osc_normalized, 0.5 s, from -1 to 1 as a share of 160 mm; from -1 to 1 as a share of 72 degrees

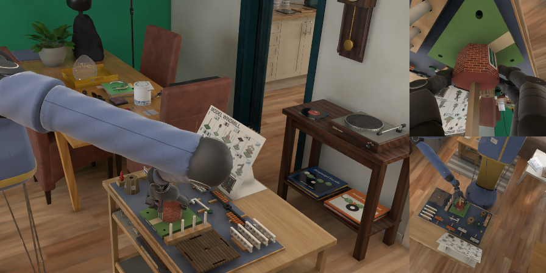R 641 -159 87, 42 39 -82, -68 73 0, 86, tips 0 -58 176, 15 50 178, -15 50 178. Base. Camera -174 -1420 1126, 55 71 -44, 80 -60 4

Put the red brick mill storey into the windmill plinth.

[0.003, 0.002, -0.001, 0.000, 0.000, 0.000, -0.36, 0.000, -0.036, 0.000, 0.000, 0.060, 0.000, 0.000, 0.060, 0.000, 0.000, 0.000, 0.000]
